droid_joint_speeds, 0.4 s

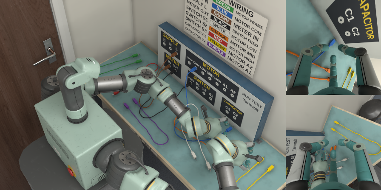R joints 68 76 -64 133 81 -93 -89, 487 -370 199, 64 -6 -77, -76 7 -64, 30, tips 0 -23 146, 20 11 147, -20 11 147. L joints 78 -12 -108 72 55 -86 -55, 610 -164 53, 76 -6 -64, 64 -5 77, 30, tips 0 23 147, 20 -11 146, -20 -11 146. Torso joints 397. Base. Camera -261 -752 1411, 40 54 -75, 78 -62 -3

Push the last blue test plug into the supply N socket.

[0.00, 0.00, 0.00, 0.00, 0.00, 0.00, 0.00, 0.79, 0.000, 0.000, 0.000, 0.000, 0.000, 0.000, 0.000, 0.000, 0.000, -0.04, -0.06, -0.01, -0.27, -0.05, 0.21, -0.17, 0.79, 0.000, 0.000, 0.000, 0.000, 0.000, 0.000, 0.000, 0.000, 0.000, 0.000, 0.000, 0.000, 0.000]
